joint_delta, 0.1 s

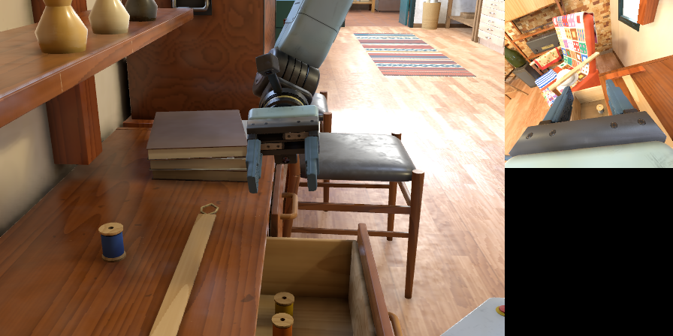R joints -69 50 2 102 102 59 34, 230 764 145, -67 66 -34, 72 69 -8, 62. Camera -221 1196 399, 71 -60 -36, -65 -76 0

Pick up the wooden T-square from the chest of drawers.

R478538463406426469583500
